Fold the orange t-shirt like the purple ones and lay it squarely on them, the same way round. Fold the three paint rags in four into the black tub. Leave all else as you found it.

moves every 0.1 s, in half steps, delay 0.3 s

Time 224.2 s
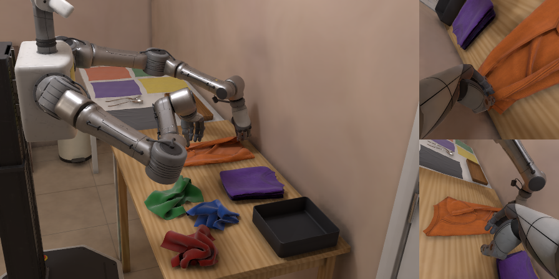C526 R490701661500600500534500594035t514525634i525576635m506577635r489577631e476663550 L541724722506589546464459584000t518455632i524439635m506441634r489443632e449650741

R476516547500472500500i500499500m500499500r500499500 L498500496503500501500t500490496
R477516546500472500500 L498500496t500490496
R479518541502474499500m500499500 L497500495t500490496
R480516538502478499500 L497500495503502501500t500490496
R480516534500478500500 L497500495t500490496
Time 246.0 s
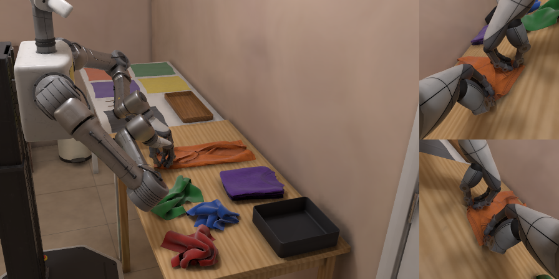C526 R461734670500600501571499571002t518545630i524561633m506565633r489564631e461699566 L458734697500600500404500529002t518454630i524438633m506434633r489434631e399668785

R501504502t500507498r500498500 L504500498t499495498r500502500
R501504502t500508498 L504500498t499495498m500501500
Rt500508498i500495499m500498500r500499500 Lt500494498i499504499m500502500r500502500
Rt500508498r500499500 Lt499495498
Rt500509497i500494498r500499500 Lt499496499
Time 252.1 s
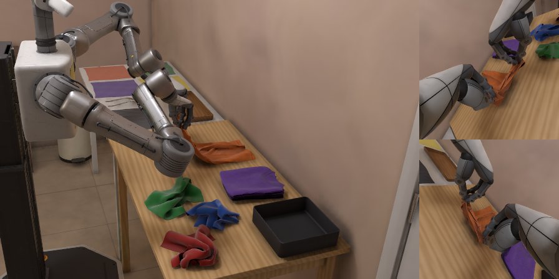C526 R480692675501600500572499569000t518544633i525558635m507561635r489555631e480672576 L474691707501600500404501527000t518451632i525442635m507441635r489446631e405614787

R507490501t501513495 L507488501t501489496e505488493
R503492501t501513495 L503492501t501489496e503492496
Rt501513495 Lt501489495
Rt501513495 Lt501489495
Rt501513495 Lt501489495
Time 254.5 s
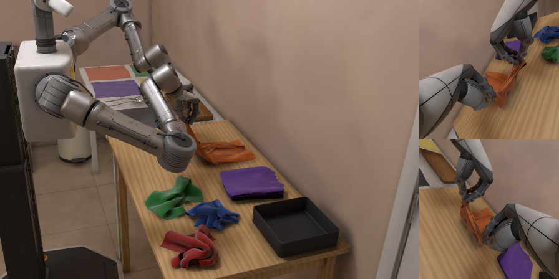C526 R485687676500600500573500568000t518544633i525558635m507561635r489555631e482669577 L479687709500600500404500526000t518451632i525442635m507442635r489446631e405609785

R545498512500498500500t501513495 L542496511t500490496
R547498511500498500500t501513495 L545498512499502498500t500490496r500498500
R547498511502498499500t501513495 L545498512t500490496e522496486
R545496512t501513495 L544498510502502499500t500490496
R544498510t501513495 L543498508502502499500t500490496
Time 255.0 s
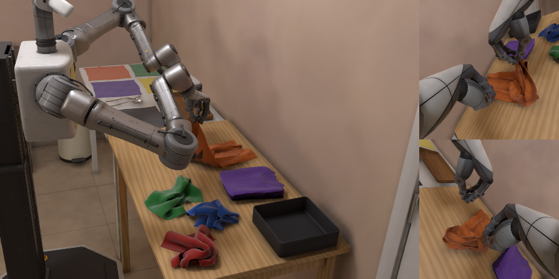C526 R496687679500600500572501570000t518544633i525558635m507561635r489555631e483667578 L489687712499600500404499528000t519451632i525442635m507444634r489447631e409608783

R541502509t501513495 L541500509t500490496
R540506510t501513495e505490509 L540504510t500490496
R540510510t501513495e504492511 L541510512t500490496
R541512508t501513495 L540514510t500490496
R539518508t501513495 L540518510t500490496
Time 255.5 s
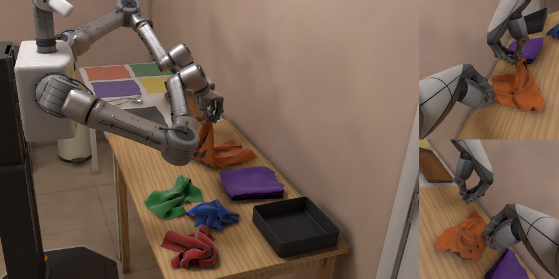C526 R509688683499600500571501570000t518544633i525558635m507561635r489555631e484665580 L502688715500600500404500529000t519451632i525442635m507444634r489445631e415607779

R539520508t501513495 L539520508t500490496
R539520508t501513495 L537520509t500490496
R537522509t501513495 L537520509t500490496e530516479
R536524508t501513495 L536522508t500490496e530514477
R536524508t501513495 L536524508t500490496
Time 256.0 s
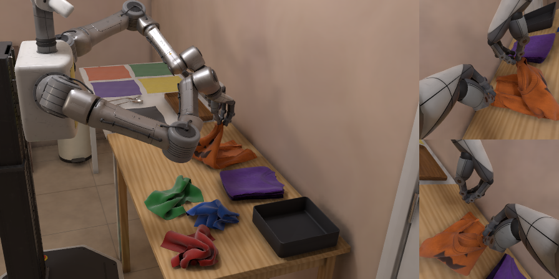C526 R520692686499600500571501570000t518544633i525558635m507561635r489555631e485664583 L513692718500600500404500529000t519451632i525442635m507444634r489445631e422610775

R536528508t501513495 L536528508t500490496
R534530509t501513495 L534530509t500490496
R533532510t501513495 L532532508t500490496
R532530508t501513495 L530532509t500490496
R526528506t501513495 L529530507t500490496
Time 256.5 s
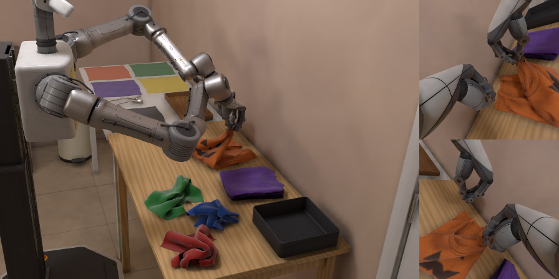C526 R531700689499600500571501570000t518544633i525558635m507561635r489555631e484665588 L524699721500600500404499529000t519451632i525442635m507444634r489445631e429614770

R523528505t501513495 L525528504t500490496
R523528504t501513495 L521526505t500490496
R519526506501500497500t501513495 L519526506t500490496
R518526504t501513495 L518526504501500497500t500490496e522522477
R518528504501500497500t501513495 L518528504t500490496
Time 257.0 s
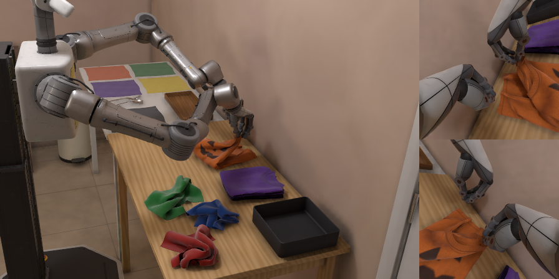C526 R540708691499600500571500570000t518544633i525558635m507561635r489555631e484668593 L533708723499600500404499529000t519451632i525442635m507444634r489445631e435621765

R516526505501500497500t501513495 L515526503500500496500t500490496
R515524503500500496500t501513495 L514526504t500490496
R511520503502500495500t501513495 L511520503503500496500t500490496
R507518501t501513495 L507518501t500490496
R506514499t501513495 L504512500501498497500t500490496
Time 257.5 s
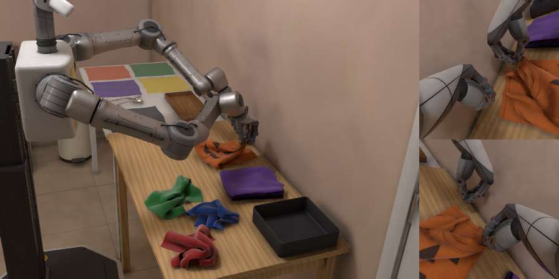C526 R545717693501600500571500571000t518544633i525558635m507561635r489555631e482670598 L538716725501600500404501530000t519451632i525442635m507444634r489445631e439627761

R503506501t501513495 L502506499t500490496
R500500500501500497500t501513495 L499502498t500490496
Rt501513495 Lt500490496
Rt501513495 Lt500490496
Rt501513495 Lt500490496
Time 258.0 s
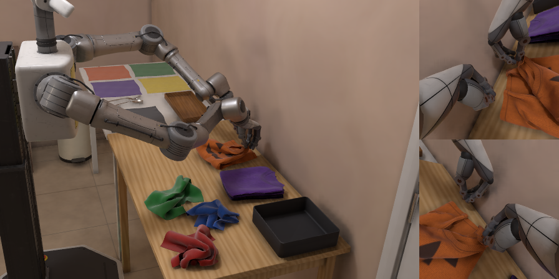C526 R548721694503600501571498571000t518544633i525558635m507561635r489555631e481672600 L541721726503600501404503529000t519451632i525442635m507444634r489445631e440632760

Rt501513495 Lt500490496
Rt501513495 Lt500490496
Rt501513495 Lt500490496
Rt501513495 L495498498t500490496
Rt501513495 Lt500490496
Rt501513495 Lt500490496
Rt501513495 Lt500490496
Rt501513495 Lt500490496
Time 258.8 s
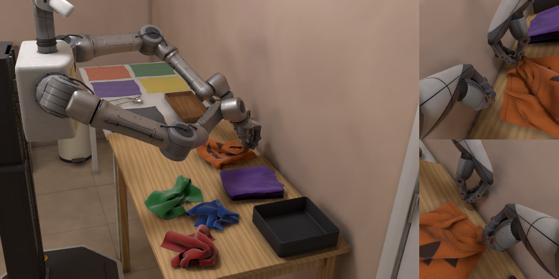C526 R548721694504600501571497571000t518544633i525558635m507561635r489555631e481672600 L541721726503600501404503529000t519451632i525442635m507444634r489445631e440632760

Rt501513495 L491494496499504498500t500493497i498507497m499501500r500499500
Rt501513495 L483490493498508496500t499500500i499503499m500499501r500497500
R497498499t501513495 L476488493497510495500t498509502i500497500m500495502r500493500
Rt501513495 L473488492496512493500t499507502i500499500m500497501r500496500
Rt501513495 L471488488494516494500t498509502i500496500m500494501r500495500
Rt501513495 L469488489494518494500t499503501i500499500m500499500r500499500
Rt501513495 L473488488494520494500t499505500i500496500m500496500r500496500
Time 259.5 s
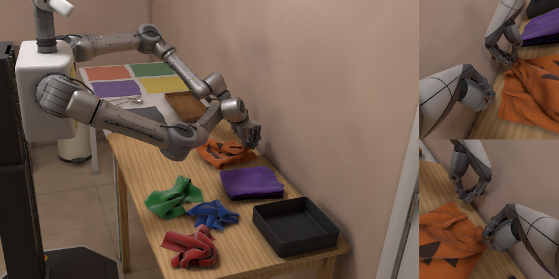C526 R548721694504600501571497571000t518544633i525558635m507561635r489555631e481672600 L538719725506600499406506535000t518456633i525440635m507441635r489440631e437631763

Rt501513495 L474492487496520493500t500501500i500499500m500500499r499500500
Rt501513495 L478496485496520493500t500503500i500497500m500497500r500497500e511470487
Rt501513495 L480502479497522495500t500501500i500499500m500499500r500499500e529444461
Rt501513495 L484500475497524495500t499504500i500496500m500496501r500496500e544424435
Rt501513495 L486498474499524494500t500501500i500499500m500499500r500499500e544434430
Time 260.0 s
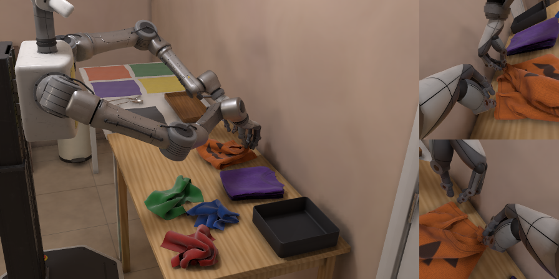C526 R548721694504600501571497571000t518544633i525558635m507561635r489555631e481672600 L532717722512599493415514550009t516462635i525437635m506437635r489436631e433629768

Rt501513495 L485498472499528494500t500503500i500497500m500497500r500497500e536462441
Rt501513495 L485500472499530494500t500500499i501500500m500499500r500499500e529490457
Rt501513495 L485504469499530494500t499503500i500497500m500496500r500497500e522508470
Rt501513495 L490504469499528494500t500501500i500499500m500499500r500499500e516518480
Rt501513495 L492504473498524496500t499504500i500496500m500497500r500497500e511524487
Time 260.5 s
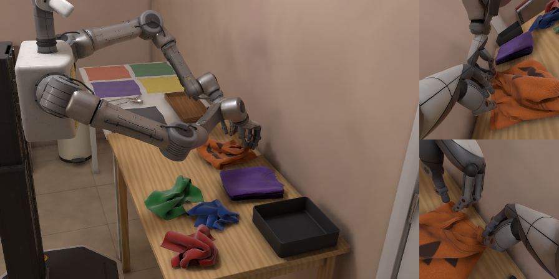C526 R548721694504600501571497571000t518544633i525558635m507561635r489555631e481672600 L529717716517598488430520569016t516466635i525433635m506433635r489432631e440615758

Rt501513495 L493502474498520496500t500501500i500499500m500499500r500499500e512526489
Rt501513495 L495504478498516496500t499504500i500496500m500496500r500496500e510526490
Rt501513495 L498504483499510498500t499506500i500494500m500494500r500494500e507522492
Rt501513495 L498506488t499506500i500494500m500494500r500494500e506522494
Rt501513495 L499508489e504524498
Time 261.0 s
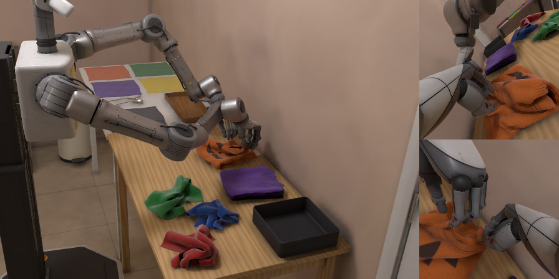C526 R548721694504600501571497571000t518544633i525558635m507561635r489555631e481672600 L528718709518597483449524583022t515469634i525430635m507430635r489429631e442618754

Rt501513495 L498512492
Rt501513495 L499514494
Rt501513495 L501518493
Rt501513495 L499520494
Rt501513495 L499520494
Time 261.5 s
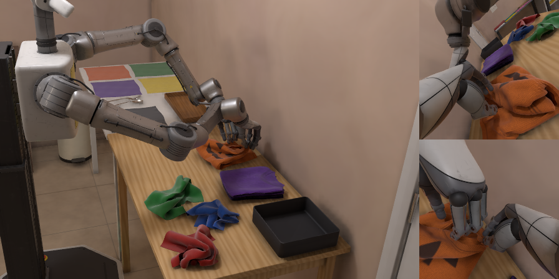C526 R548721694504600501571497571000t518544633i525558635m507561635r489555631e481672600 L528721706518597483452524584035t514475634i525424635m507424635r489423631e443623755

Rt501513495 L499516494
Rt501513495 L498514496
Rt501513495 L497510499
Rt501513495 L497504499
Rt501513495
